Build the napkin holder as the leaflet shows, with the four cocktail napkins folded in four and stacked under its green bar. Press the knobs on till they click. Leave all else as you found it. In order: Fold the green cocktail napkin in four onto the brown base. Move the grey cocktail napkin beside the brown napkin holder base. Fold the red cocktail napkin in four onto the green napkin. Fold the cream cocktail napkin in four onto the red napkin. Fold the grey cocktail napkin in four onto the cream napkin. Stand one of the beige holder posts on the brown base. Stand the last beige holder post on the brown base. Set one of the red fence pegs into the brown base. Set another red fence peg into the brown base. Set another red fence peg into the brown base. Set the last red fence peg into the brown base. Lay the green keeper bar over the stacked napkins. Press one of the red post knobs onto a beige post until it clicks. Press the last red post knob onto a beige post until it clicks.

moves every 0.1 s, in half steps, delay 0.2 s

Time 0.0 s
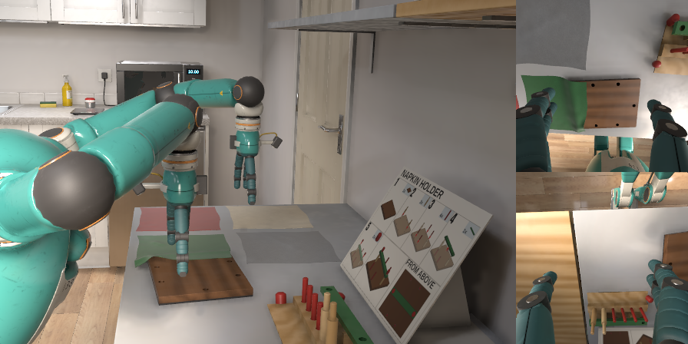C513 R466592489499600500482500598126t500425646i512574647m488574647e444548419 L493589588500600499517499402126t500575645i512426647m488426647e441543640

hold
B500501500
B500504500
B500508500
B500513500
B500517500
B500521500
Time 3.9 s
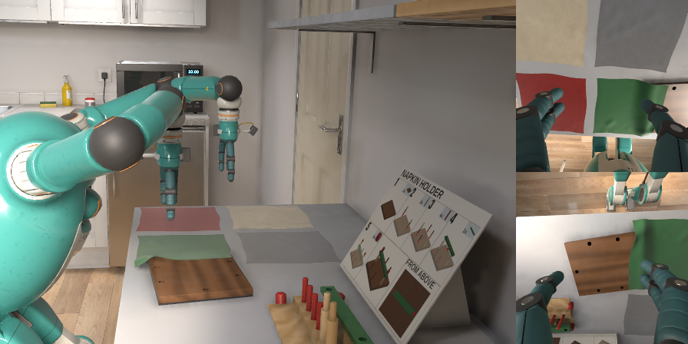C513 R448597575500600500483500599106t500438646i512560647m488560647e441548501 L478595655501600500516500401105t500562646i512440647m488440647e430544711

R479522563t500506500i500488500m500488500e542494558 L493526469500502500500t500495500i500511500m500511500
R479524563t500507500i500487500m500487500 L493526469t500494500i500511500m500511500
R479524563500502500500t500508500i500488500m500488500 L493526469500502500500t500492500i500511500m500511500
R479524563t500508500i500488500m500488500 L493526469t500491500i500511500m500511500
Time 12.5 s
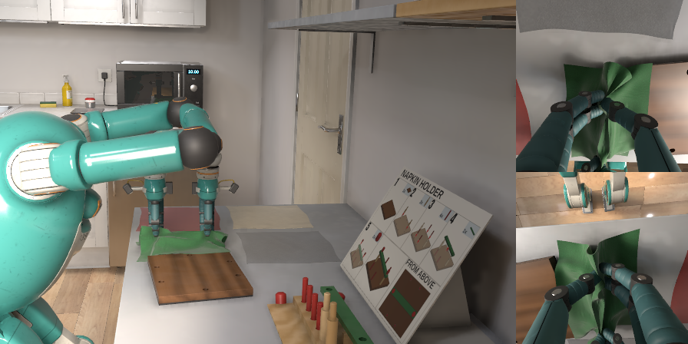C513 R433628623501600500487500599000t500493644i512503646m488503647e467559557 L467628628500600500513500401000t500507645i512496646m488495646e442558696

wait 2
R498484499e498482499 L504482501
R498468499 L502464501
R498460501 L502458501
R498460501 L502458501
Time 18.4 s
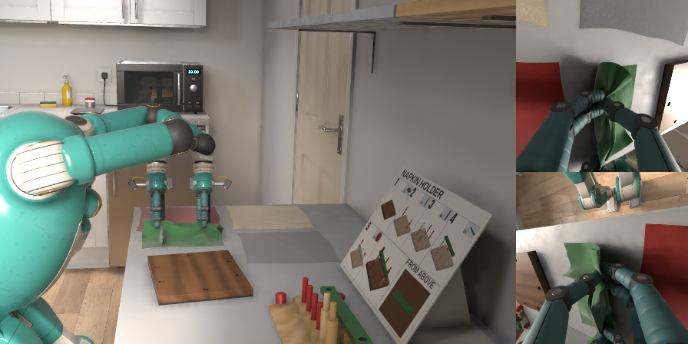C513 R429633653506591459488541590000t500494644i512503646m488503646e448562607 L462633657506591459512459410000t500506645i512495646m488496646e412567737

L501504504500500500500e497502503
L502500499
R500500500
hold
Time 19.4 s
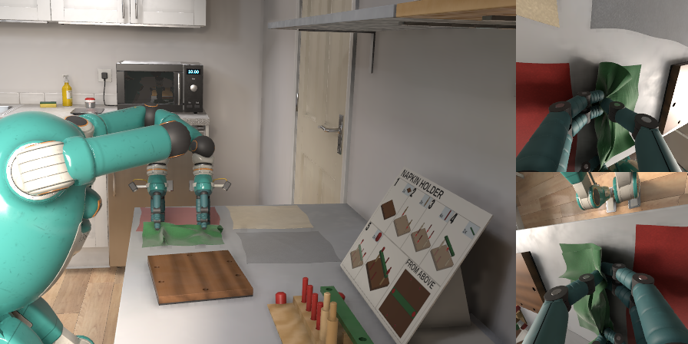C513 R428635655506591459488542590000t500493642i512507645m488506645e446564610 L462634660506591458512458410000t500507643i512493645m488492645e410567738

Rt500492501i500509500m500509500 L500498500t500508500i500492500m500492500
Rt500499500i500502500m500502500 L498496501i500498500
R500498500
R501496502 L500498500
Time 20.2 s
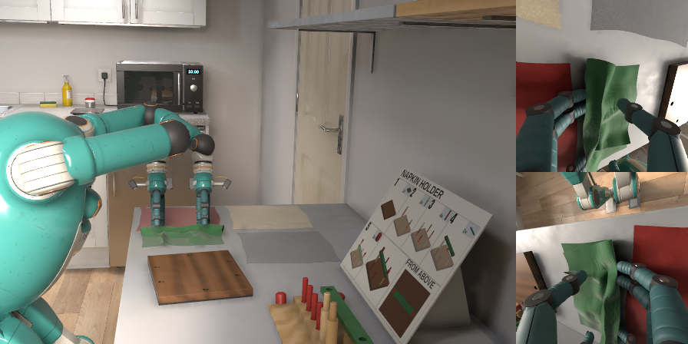C513 R428634656506591459488542590042t500470646i512529647m488529647e446563610 L462633660506591458512458410042t500530645i512471646m488471646e410567739

R497482511 L497482511
R496476516 L498474515
R497470518e484478511 L497470518
R498464513511500501500 L497464511511500503500
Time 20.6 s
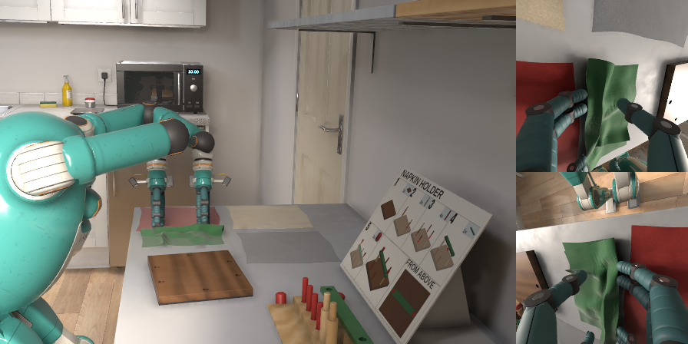C513 R428631658506591459488542590042t500470646i512529647m488529647e444562611 L462630662506591459512458410042t500530645i512471646m488471646e407565740

R499460504524500503500 L499458502524500503500
R501456498531500505500 L501456498531500505500
R501454498533500505500 L501456498533500505500
R498456501530500504500 L500456500533500505500
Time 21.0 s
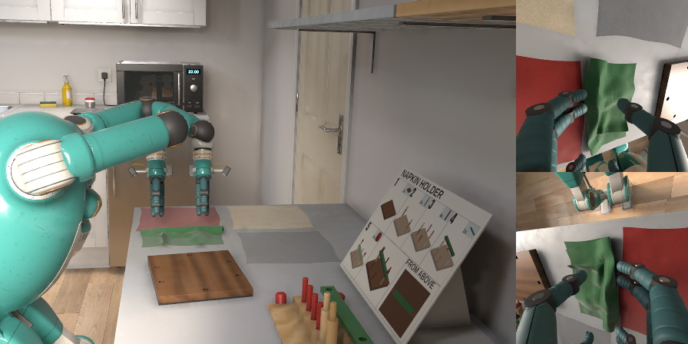C513 R427623660505595469488531594042t500470646i512529647m488529647e448555605 L461622664505595469512469406042t500530645i512471646m488471646e411560737

R498460501528500504500 L501460502528500504500
R500476500518500503500 L501476502518500503500
L500492500
hold
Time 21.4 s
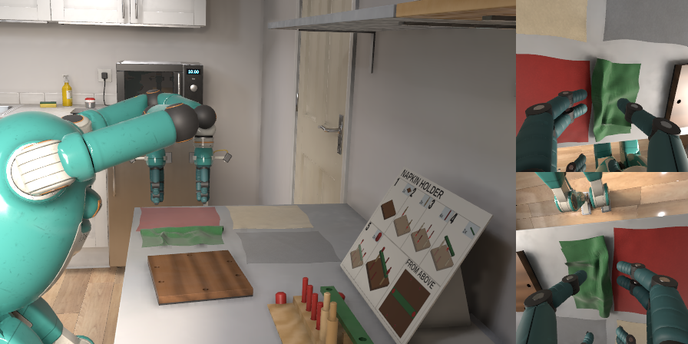C513 R427614660502600491487509599042t500470646i512529647m488529647e454551596 L461613665502599490513490401042t500530645i512471646m488471646e417554731

hold
R507502496501484502500t500496500i500504500m500504500 L506498507502486499500t500505500i500495500m500495500e498490499
R514504492501470502500t500493500i500507500m500507500 L510496514502472501500
R518504490502466501500 L513494515502466501500
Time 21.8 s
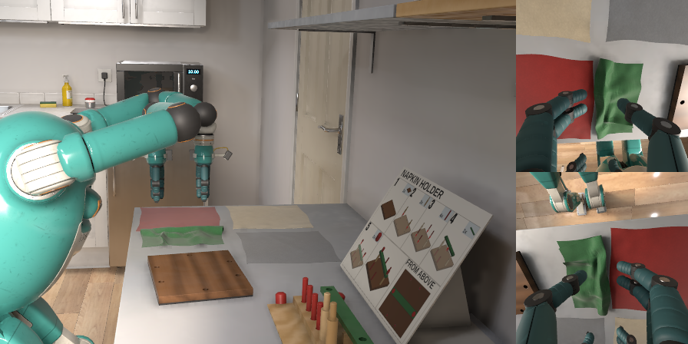C513 R427614660502600491486509599042t500470646i512529647m488529647e454552595 L461613665502600491515491401043t500531645i512471646m488471646e417553730

R518506490502466501500 L511494516502464501500
R516506491502466501500 L511494517502464501500
R516504491501464502500 L511494517501466502500
R516504491501464502500e508502485 L511494517501466502500
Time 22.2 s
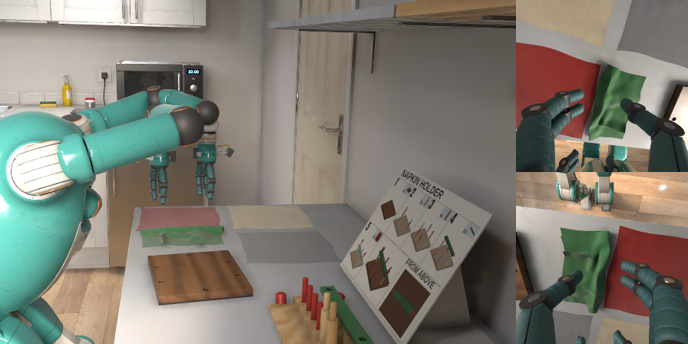C513 R431615658502600494461507592055t500463645i512535647m488535647e457554591 L464612669503600494539493408052t500535645i512466646m488466646e417552730

R516504491502466501500 L511494517503466503500
R516504491502466501500 L511494516503466503500
R518506490501466502500 L511496516502466501500
R516504491501466502500 L513494517502464501500
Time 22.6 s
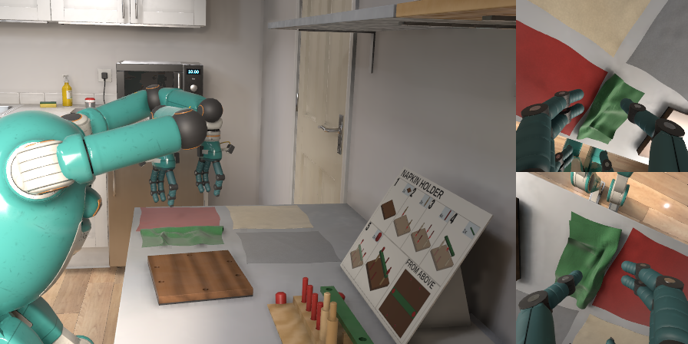C513 R434616656502600496438505579055t500463645i512536647m488536647e459555588 L466610672502600495562495421052t500535645i512466646m488466646e416551730

R516504491502466501500 L511494517502466501500
R516504491502466501500 L511494516502466501500
R516506491502464501500 L511494516502466501500
R518504490501464502500 L511494516502466501500
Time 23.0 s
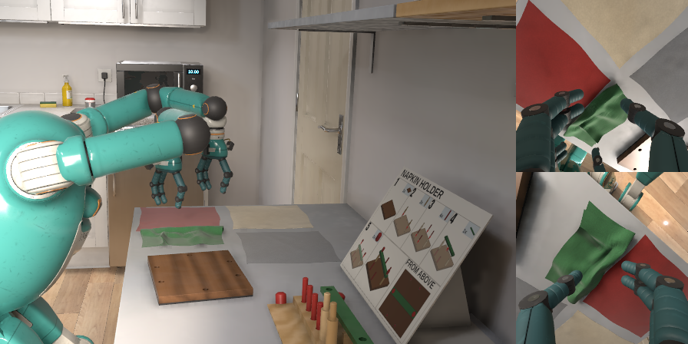C513 R438617655502600498420503560055t500463645i512536647m488536647e461558584 L469609676502600497580497440052t500535645i512466646m488466646e416551730

R518506490501466502500 L513494517502466501500e501492496
R516506491502466501500e508506483 L513494515502464501500e502488493
R515508494502466501500 L512494513502466501500
R515512494500468500500 L512494511502468501500
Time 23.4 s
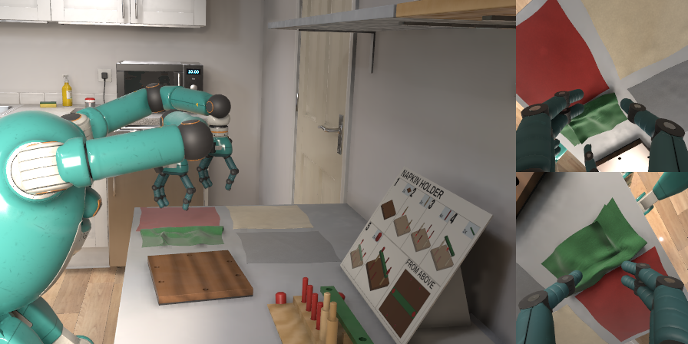C513 R441618653501600499408501540055t500463645i512536647m488536647e462560581 L471608679501600499591499459052t500535645i512466646m488466646e416550730

R513518496500470500500 L509498510501470502500
R512520497500472500500 L511498507500472500500
R512522497500472500500 L512498505500472500500
R512524497500472500500 L512498505502470499500
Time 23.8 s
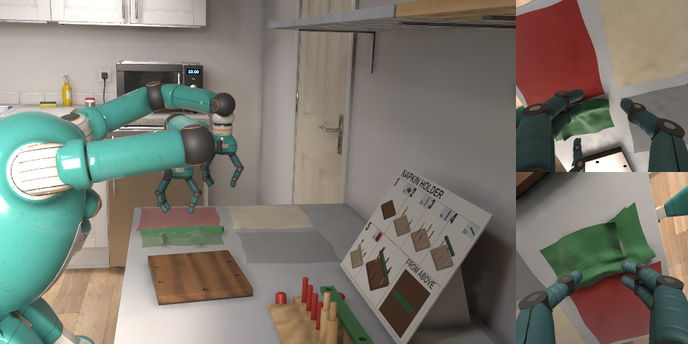C513 R444621652500600500401500517055t500463645i512536647m488536647e463562579 L473607681500600500599500483052t500535645i512466646m488466646e417549729

R512524497500472500500 L510496505502470499500
R510524497500470500500 L509496503500472500500
R508524498500472500500 L507498504499474498500
R506524498500484500500 L505500503499484498500
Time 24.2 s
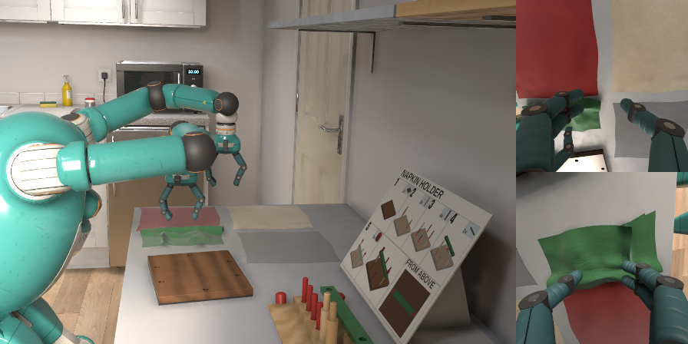C513 R447626651500600500400500495055t500463645i512536647m488536647e464566578 L476606683500600501600500505052t500535645i512466646m488466646e418549728

R502522499 L502498501500494500500
R500524500 L502498501
R500526500 L502500499
R500524500e500506500
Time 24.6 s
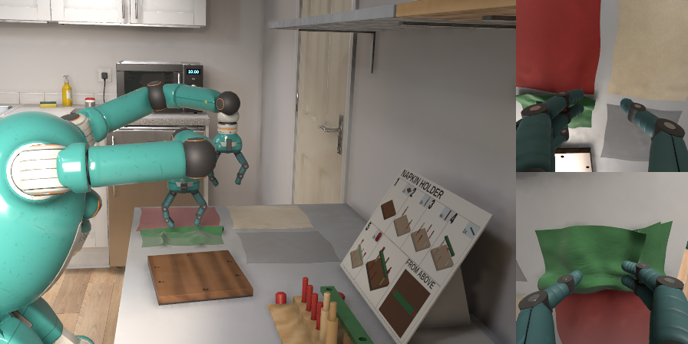C513 R448631650500600500402500482055t500463645i512536647m488536647e465570577 L477606683500600500598500518052t500535645i512466646m488466646e418549728

R500522500
R500514500
hold
hold
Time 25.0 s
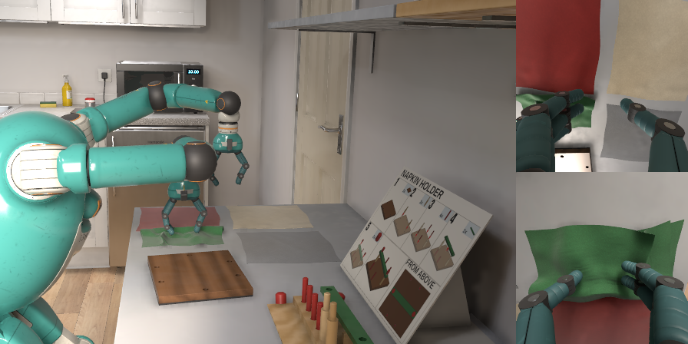C513 R448636650500600500402500483055t500463645i512536647m488536647e465571577 L477606683500600500598500518052t500535645i512466646m488466646e418548728

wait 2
R500504500
R500508500
R500510500
R500508500
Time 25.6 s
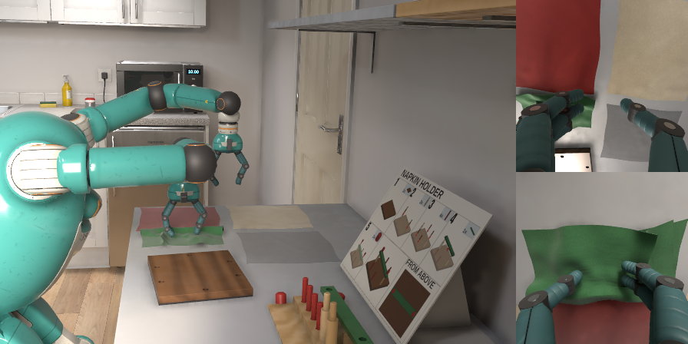C513 R448637650500600500402500483055t500463645i512536647m488536647e465572577 L477606683500600500598500518052t500535645i512466646m488466646e418549728

R500506500
hold
hold
hold
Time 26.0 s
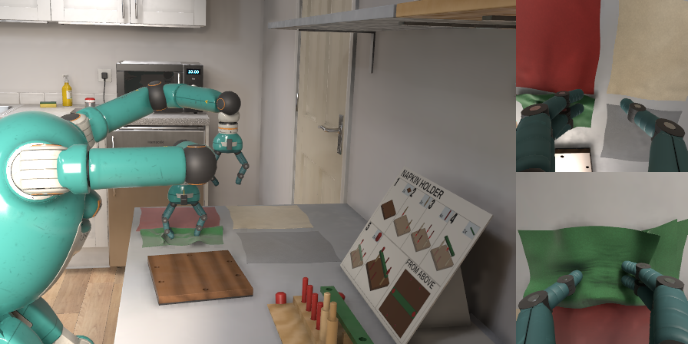C513 R448638650500600500402500483056t500463645i512536647m488536647e465573577 L477606683500600500598500518052t500535645i512466646m488466646e418549728

Rt500505500i500495500m500495500
hold
Rt500505500i500495500m500495500
R500504500t500505500i500495500m500495500
Rt500505500i500495500m500495500
Rt500505500i500495500m500495500
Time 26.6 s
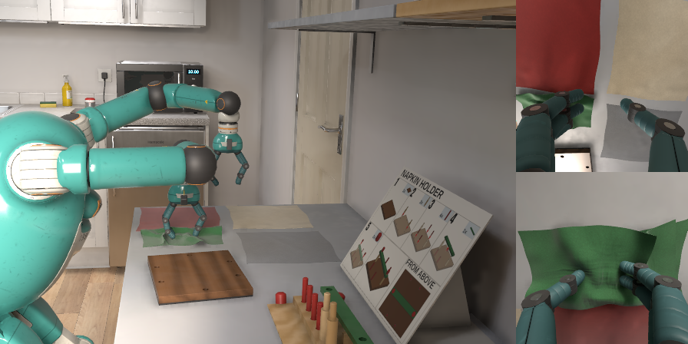C513 R448638650499600500402499483048t500467646i512532647m488532647e465573577 L477606683500600500598500518052t500535645i512466646m488466646e418549728

Rt500505500i500495500m500495500
Rt500505500i500495500m500495500
R500504500t500505500i500495500m500495500
Rt500505500i500495500m500495500
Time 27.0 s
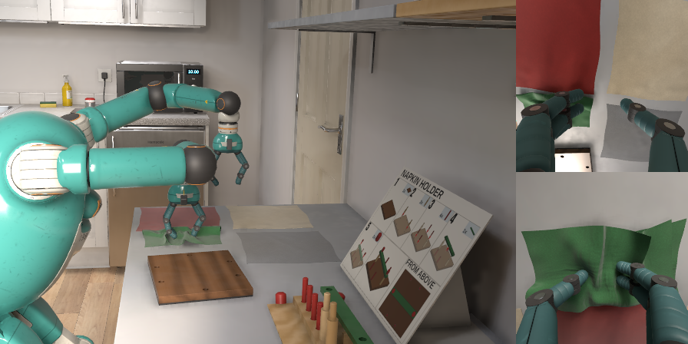C513 R448638651500600500401500483038t500472646i512527646m488527647e465573577 L477606683500600500598500518052t500535645i512466646m488466646e418549728

Rt500505500i500495500m500495500
Rt500505500i500495500m500495500
Rt500505500i500495500m500495500
Rt500505500i500495500m500495500
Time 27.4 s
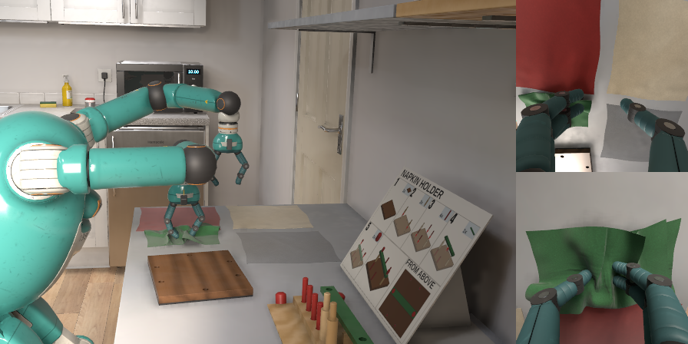C513 R448638651500600500401500483026t500478646i512521646m488521647e465573577 L477606683500600500598500518052t500535645i512466646m488466646e418549728

Rt500505500i500495500m500495500
Rt500505500i500495500m500495500
Rt500505500i500495500m500495500
Rt500505500i500495500m500495500
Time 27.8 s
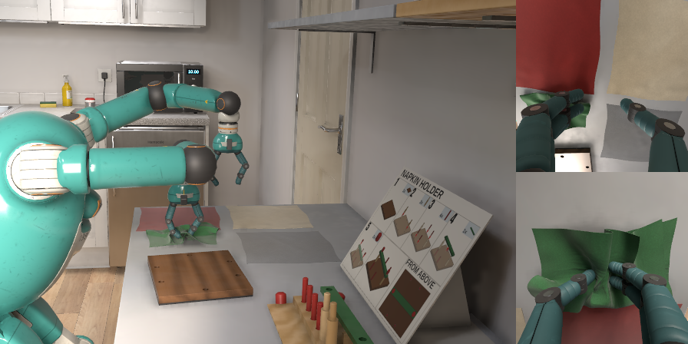C513 R448638651500600500401500483016t500483646i512516647m488516647e465573577 L477606683500600500598500518052t500535645i512466646m488466646e418549728

Rt500505500i500495500m500495500
Rt500505500i500495500m500494500
Rt500505500i500495500m500494500
Rt500500499i500494500m500494500
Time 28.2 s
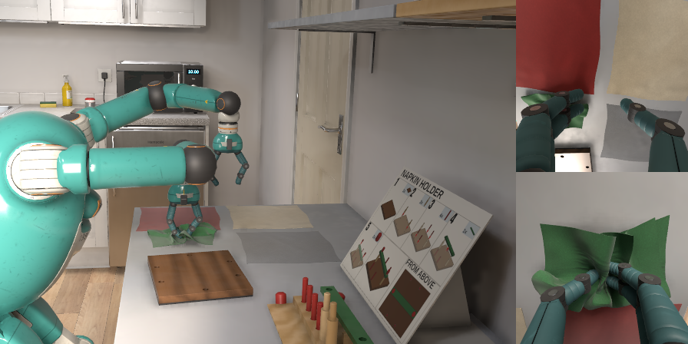C513 R448638651500600500402500483007t500487646i512511647m488512647e465573577 L477606683500600500598500518052t500535645i512466646m488466646e418549728

Rt500500499i500494499m500493499
Ri500493499m500493499
Ri500494499m500493499
Rt500504498i500497498m500496498
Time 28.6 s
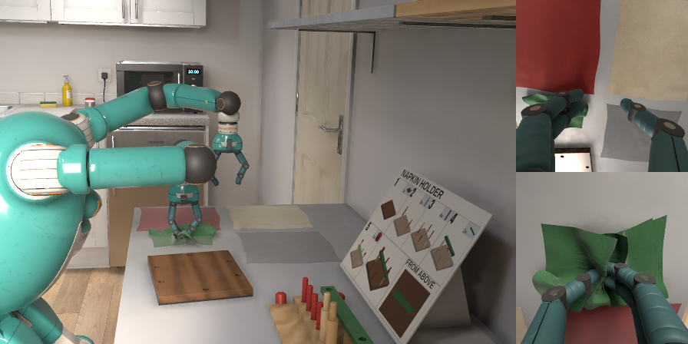C513 R448638651500600500402500483003t500487646i512507647m488507647e465573577 L477606683500600500598500518052t500535645i512466646m488466646e418549728

Rt500511496i500493496m500492496
Rt500516493i500489494m500489494
Rt500517492m500488494
Rt500517493i500488495
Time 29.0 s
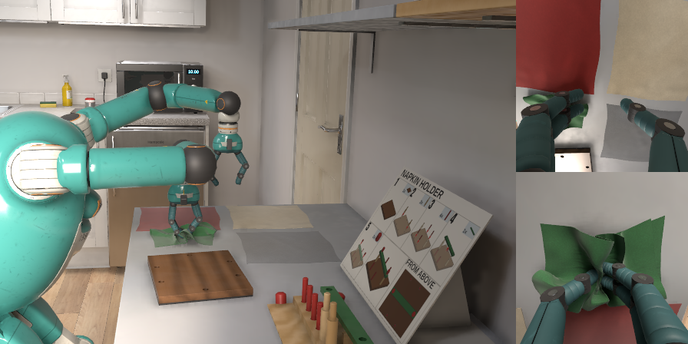C513 R448638651500600500402500483000t500487645i512504646m488505647e465573577 L477606683500600500598500518052t500535645i512466646m488466646e418549728

hold
hold
hold
Ri500488494
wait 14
R499498498
R499492498
R500488500
R500484500
R500474500
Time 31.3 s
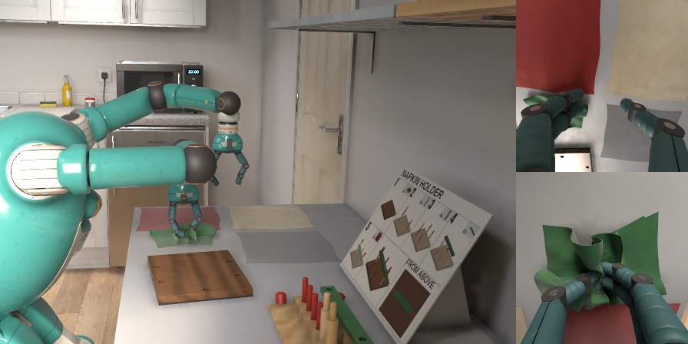C513 R448637650500600500402500483000t500488646i512504647m488505647e465573577 L477606683500600500598500518052t500535645i512466646m488466646e418549728

R502464499
R502460499
R500460500
R500460500
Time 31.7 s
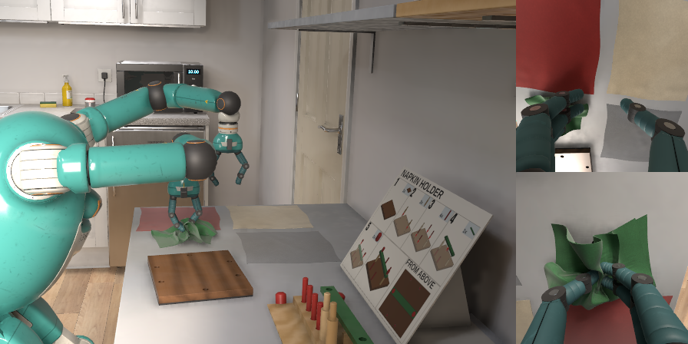C513 R448632650500600500402500483000t500488646i512504647m488505647e465570577 L477606683500600500598500518052t500535645i512466646m488466646e418549728

R500458500
R502458499
R499460498e497468497
R500460500e496472501
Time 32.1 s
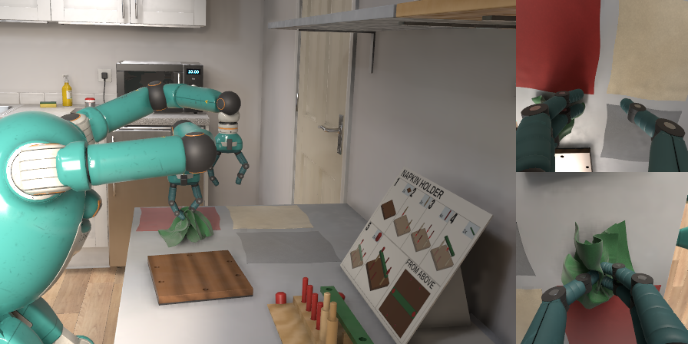C513 R448622650500600500402500483000t500488646i512504647m488505647e464564577 L477606683500600500598500518052t500535645i512466646m488466646e418549728

R500460500e496476501
R500460500
R500458500
R502458499
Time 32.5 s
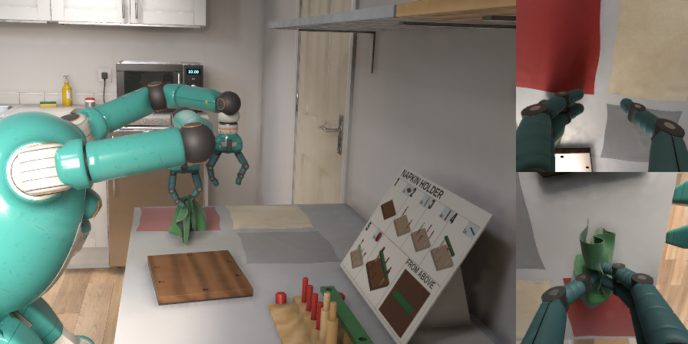C513 R448613650500600500402500483000t500488646i512504647m488505647e463558577 L477606683500600500598500518052t500535645i512466646m488466646e418549728

R501462498
R500476500
hold
hold
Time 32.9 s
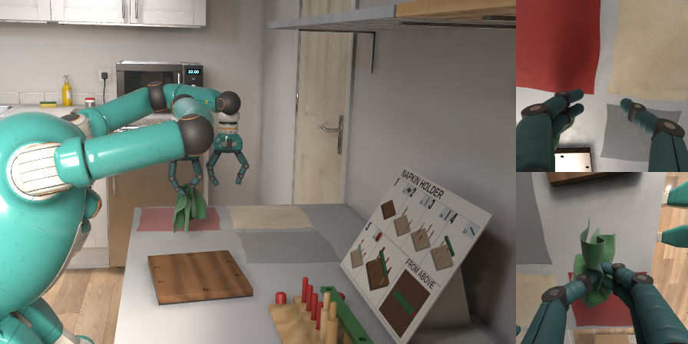C513 R448605650500600500402500483000t500488646i512504647m488505647e463555577 L477606683500600500598500518052t500535645i512466646m488466646e418549728

hold
hold
hold
hold
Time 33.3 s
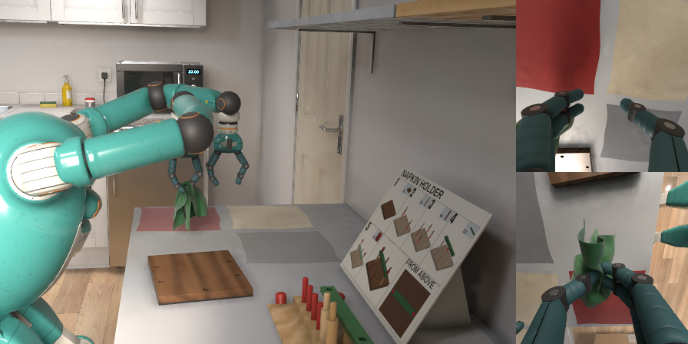C513 R448605650500600500402500483000t500488646i512504647m488505647e463555577 L477606683500600500598500518052t500535645i512466646m488466646e418549728

hold
hold
hold
hold
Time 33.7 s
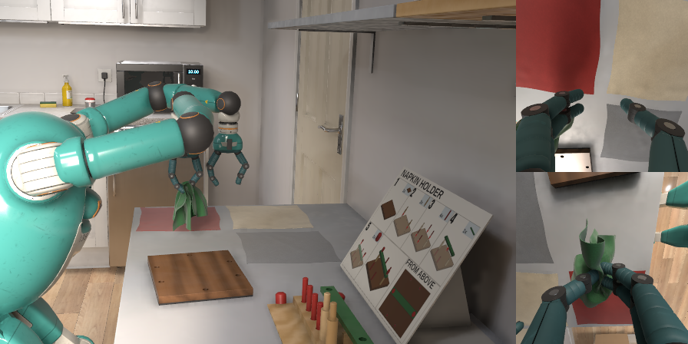C513 R448605650500600500402500483000t500488646i512504647m488505647e463555577 L477606683500600500598500518052t500535645i512466646m488466646e418549728

hold
hold
hold
hold
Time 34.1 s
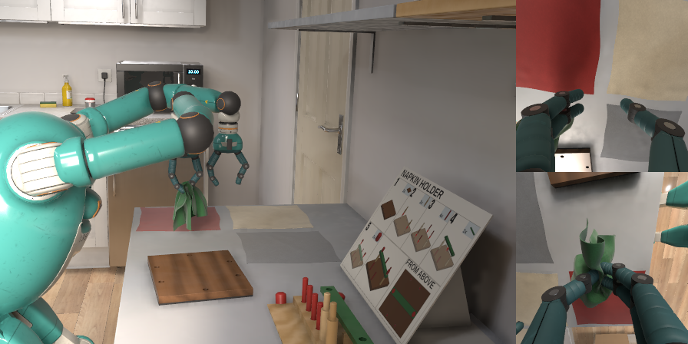C513 R448605650500600500402500483000t500488646i512504647m488505647e463555577 L477606683500600500598500518052t500535645i512466646m488466646e418549728

hold
hold
R495500470500498500500
R489498443
R488498431500498500500
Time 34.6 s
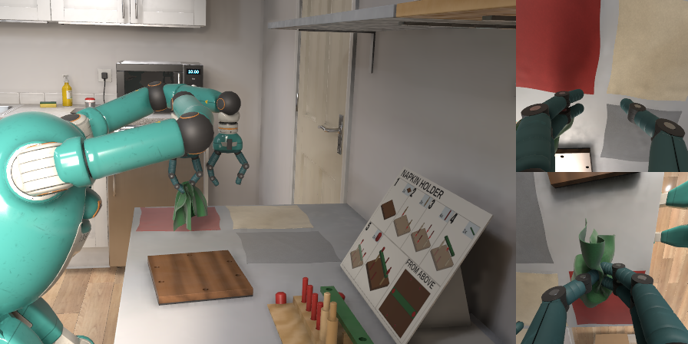C513 R448605650500600500402500483000t500488646i512504647m488505647e463555577 L477606683500600500598500518052t500535645i512466646m488466646e418549728

R488496431500496500500e509496439
R488498433e506492436
R488498433500498500500
R488498431498496501500
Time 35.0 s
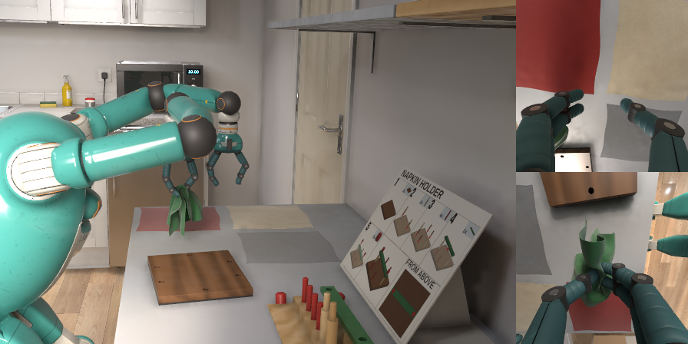C513 R446604637500600500402500481000t500488646i512504647m488505647e465555564 L477606683500600500598500518052t500535645i512466646m488466646e418549728

R488496433
R489498434
R489500436500498500500
R491500440500496500500
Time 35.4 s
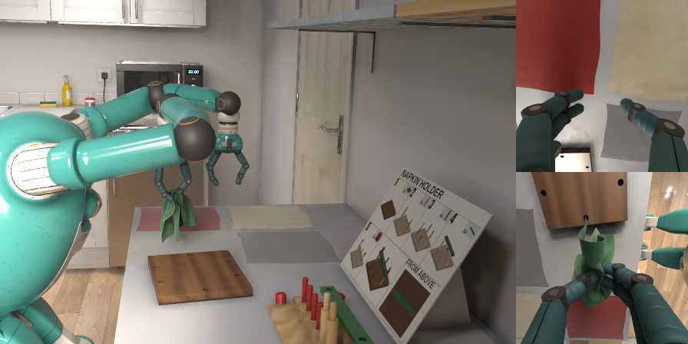C513 R443604622500600500402500478000t500488646i512504647m488505647e465554551 L477606683500600500598500518052t500535645i512466646m488466646e418548728

R493502442
R496502443e485496442
R496502445498498501500
R497502447
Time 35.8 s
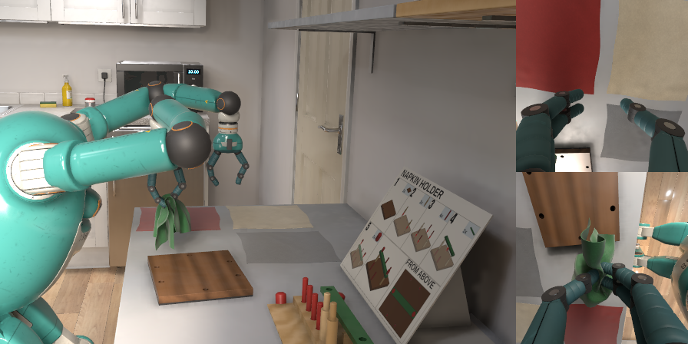C513 R441604607500600500403500477000t500488646i512504647m488505647e463554534 L477606683500600500598500518052t500535645i512466646m488466646e418549728

R497502449
R497502447500498500500
R497504447
R497504447498498501500
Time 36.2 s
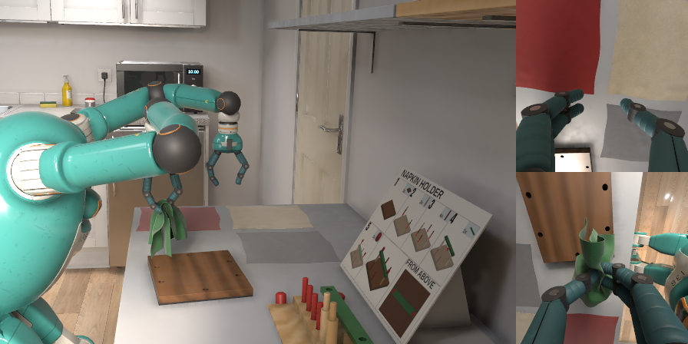C513 R440604596500600500403500476000t500488646i512504647m488505647e458555522 L477606683500600500598500518052t500535645i512466646m488466646e418549728

R497502447498498501500
R498502451
R497504455500498500500
R499504463
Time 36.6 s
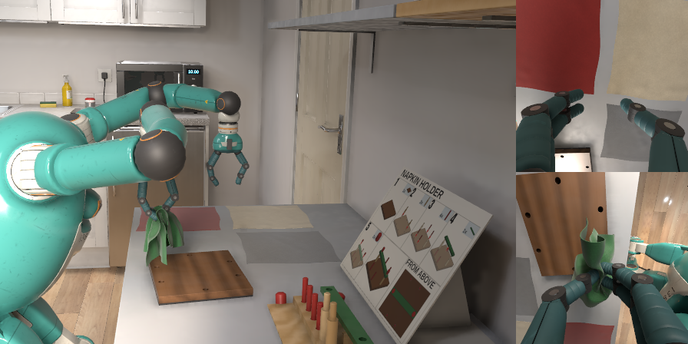C513 R439605585500600500403500474000t500488646i512504647m488505647e453555512 L477606683500600500598500518052t500535645i512466646m488466646e418549728

R502506470498498501500e483520472
R502506479e507560489
R503508480e517594501
R503510482500502500500e510576497
